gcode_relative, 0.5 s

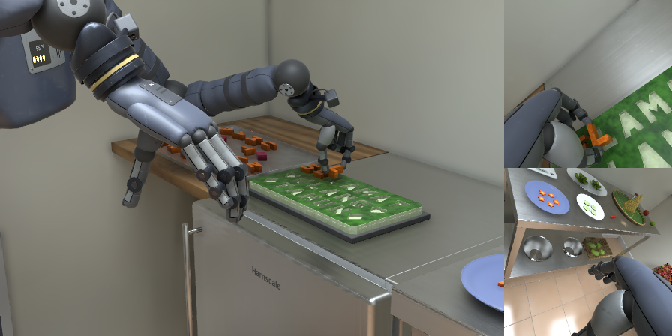R 473 -387 251, 0 0 -100, 100 0 0, 96, tips 15 -12 123, 21 106 124, 4 106 125, -13 107 122, -28 104 102. L 559 378 61, 0 0 -100, -69 -72 0, 19, tips 15 -23 124, 15 -69 125, 7 -45 62, -10 -43 56, -22 -42 51. Base. Camera 696 -1068 510, -20 93 -30, 98 21 -2

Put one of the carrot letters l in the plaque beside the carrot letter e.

T2 G91 G1 X-0.6 Y-0.6 Z-15.9 A-0.6 B-0.8 C1.3 S4.3
